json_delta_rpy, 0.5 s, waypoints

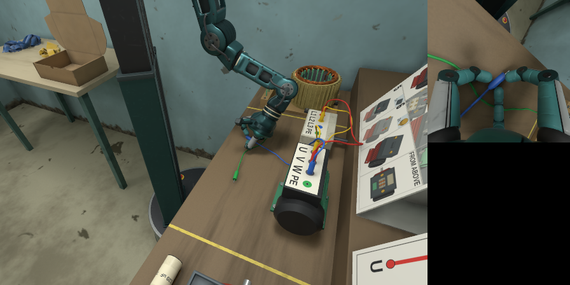R 232 -137 766, -25 43 -87, 54 81 25, 27, tips 0 -22 136, 19 11 137, -19 11 136. Base. Camera 14 -813 1355, 9 75 -65, 99 -16 -5

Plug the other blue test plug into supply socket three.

{"arm": {"position": {"x": 1.4, "y": -0.6, "z": -6.4}, "rotation": {"roll": 0.2, "pitch": 0.1, "yaw": 0.0}, "grip": 0.09, "thumb": {"thumb_x": 0.0, "thumb_y": 6.3, "thumb_z": 1.0}, "index": {"index_x": -5.8, "index_y": -3.5, "index_z": 0.0}, "middle": {"middle_x": 5.5, "middle_y": -3.4, "middle_z": 0.8}}, "base": {"forward": 0.5, "left": 0.0, "turn_left": 0.0}}
